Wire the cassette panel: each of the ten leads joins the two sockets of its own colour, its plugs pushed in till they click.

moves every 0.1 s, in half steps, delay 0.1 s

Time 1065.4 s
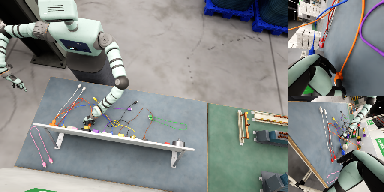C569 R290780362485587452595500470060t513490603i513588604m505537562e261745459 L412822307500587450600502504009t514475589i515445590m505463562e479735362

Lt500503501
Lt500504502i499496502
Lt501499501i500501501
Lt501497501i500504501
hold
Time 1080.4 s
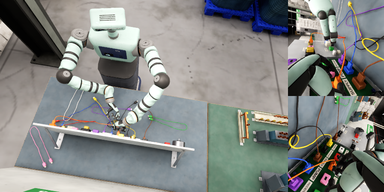C569 R459785313463542417591500459019t514517590i514562591m505536562e393720362 L475787293493584446599498485023t513485591i513436592m506464562e538702352

R512516527519546488500e542540496 L556474547502496500500t500515512i500483513
R512518527517548487500e542542498 L578480549504494500500t502517509i500485508
R510520527515548487500e542542500 L597490550504492500500t501513504i501491502
R508518525515546485500e539538505 L603492549502490500500t499507500i500496499
R508518525513546483500e537534505 L605492549502490500500
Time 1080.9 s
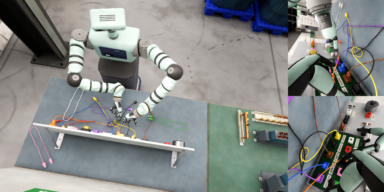C569 R462791321438560449564500423019t514517590i514562591m505536562e405730362 L495782306496584446600499490059t514509604i513412604m506464562e555695363

R506516526510546481500 L605492549504492500500t499501500
R504518524508546481500 L603496549504492500500
R504516524506546481500 L600494548504490502500
R504516524504544480500 L600494548504490502500
R504518524502544480500e531500507 L596494546504492500500
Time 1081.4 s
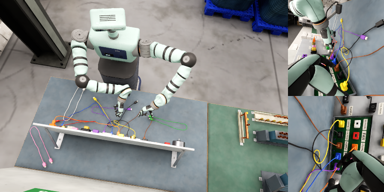C569 R464797329436576487521500402019t514517590i514562591m505536562e416739364 L526781321499586448600501500060t513511603i513413605m506464562e581698390

R504516524502546480500 L584496541504492498500
R502514524500542480500 L561494529
R500514520498536482500 L538496519502496498500
R499510514499526488500 L517496509
R499504510499516492500
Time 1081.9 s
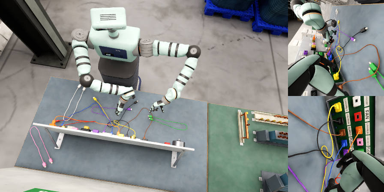C569 R465802335448585507486500401019t514517590i514562591m505536562e420738365 L540781327502586450600501504060t513511603i513413605m506464562e589705405

R501500506500508496500
hold
hold
hold
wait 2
L496494504
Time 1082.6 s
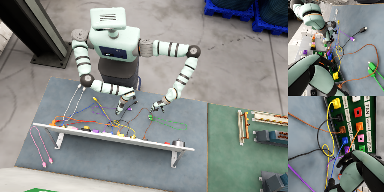C569 R465803336451586510481500402019t514517590i514562591m505536562e422738365 L541781327502587450600500504060t513511603i513413605m506464562e589706406

hold
hold
L498494504
B500503500
B500512500
R500496502 B499524500
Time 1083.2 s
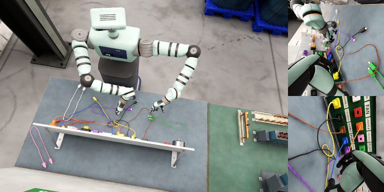C569 R466803336451586510481500402019t514517590i514562591m505536562e422738365 L541780327502587450600500504060t513511603i513413605m506464562e590706406

B499535500
B499545500
B499553501
B499558501
B499561500
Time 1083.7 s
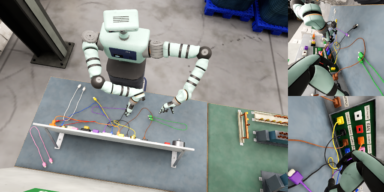C569 R486803333451586510481500402019t514517590i514562591m505536562e443738363 L562780325502587450600500505060t513511603i513413605m506464562e610706404

B499562500
B499560500
B499556500
B499550500
B500542501
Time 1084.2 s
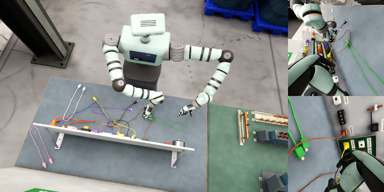C569 R520803329450586510481500402019t514517590i514562591m505536562e476738359 L595781321502587450600500505060t513511603i513413605m506464562e643706400

B500531501
B500520500
B500509500
hold
hold
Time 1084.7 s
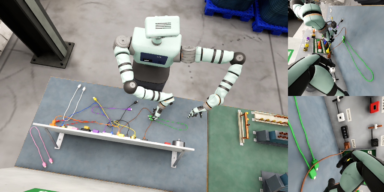C569 R535803327450586510481500402019t514517590i514562591m505536562e490738357 L611781319502587450600500505060t513511603i513413605m506464562e659706398

hold
hold
hold
hold
hold
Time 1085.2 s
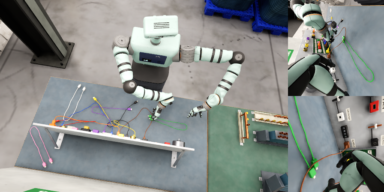C569 R535803327450586510481500402019t514517590i514562591m505536562e491738357 L610780319502587450600500505060t513511603i513413605m506464562e659706398

hold
R494508503
R494522503
R494534501
R492542501
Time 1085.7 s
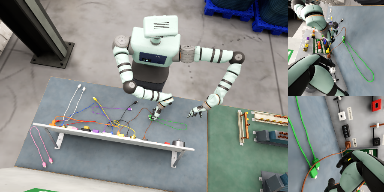C569 R534807327451586510481500402019t514517590i514562591m505536562e491742358 L610780319502587450600500505060t513511603i513413605m506464562e658706398

R492534501
R494520503498500498500
R498508502
R498500502
hold
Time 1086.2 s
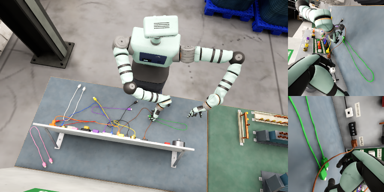C569 R533814327451587509481500402019t514517590i514562591m505536562e491746359 L610780319502587450600500505060t513511603i513413605m506464562e658706398

hold
R516498499t500503500i500498500e513522511
R532502497t500505500i500495500e530534520
R538510499
R536516499i500496500
R522524500
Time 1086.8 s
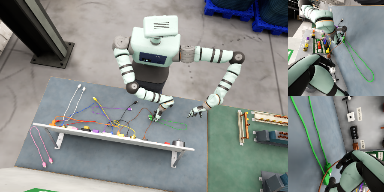C569 R539815326451587510481500402014t514521590i514558591m505536562e496751362 L610780319502587450600500505060t513511603i513413605m506464562e658706398

R504530502t500499500i500498500
R490526503t501507498i502491497m500500498
R480518506500500498500t500501500i500499500m500501500
R471508509t501507498i501494498m500500499
R465500509t500498501i499505502m500500501
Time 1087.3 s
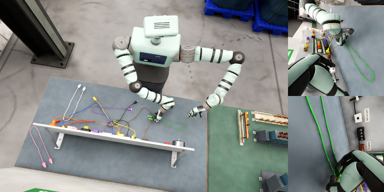C569 R540823326451587509481500402006t514525590i515551590m505536561e499755365 L610780319502587450600500505060t513511603i513413605m506464562e658706398

R467498509i499505502m500500501
R472496506t500496501i499507502e473508494
R484496505e486510499
Ri499503501
hold
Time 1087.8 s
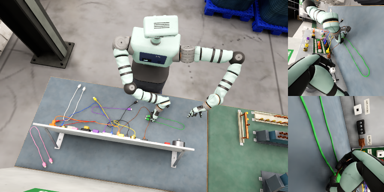C569 R533823327451587509481500402011t514523590i514557592m505537562e491756362 L610780319502587450600500505060t513511603i513413605m506464562e658706398

Ri500501500
R498498502500498500500t500499500i500501500
R497500506500484500500
R495500512500474500500
R489500511500480500500i500499500
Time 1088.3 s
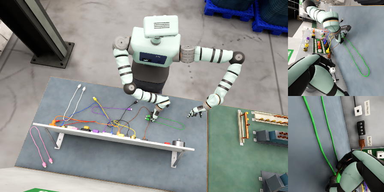C569 R533823328451587507486500401013t514522590i514559592m505537562e489756362 L610780319502587450600500505060t513511603i513413605m506464562e658706398

R482500506t500503499i500497499
R486500503t500507498i501493498m500500498
Rt501511496i502490496m500500497
Rt501509497
Rt501508497i501493497m500500497
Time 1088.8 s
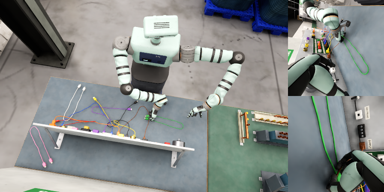C569 R531823328450587502495500400001t515530588i515552589m505537560e485756360 L610780319502587450600500505060t513511603i513413605m506464562e658706398

Ri501495499
Rt500502500i500497500m500500497
Rt500503500i500496500
Rt500504500i500495500m500500497
Rt501506498i501494498
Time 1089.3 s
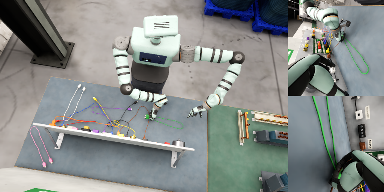C569 R531823329450587502495500400000t515535587i516547588m505537556e485756360 L610780319502587450600500505060t513511603i513413605m506464562e658706398

Rt501509496i502491496m500500498
Rt501512494i502489494m500501498
Rt502514492i502487492
Rt502516490i502485491
Rt503517488i503483489
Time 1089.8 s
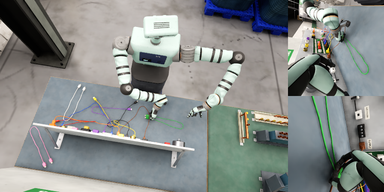C569 R531823329450587502495500400000t516536588i517547590m505538553e485756360 L610780319502587450600500505060t513511603i513413605m506464562e658706398

hold
Rt503518487i504482488
R498498502
R500486502
R502472502
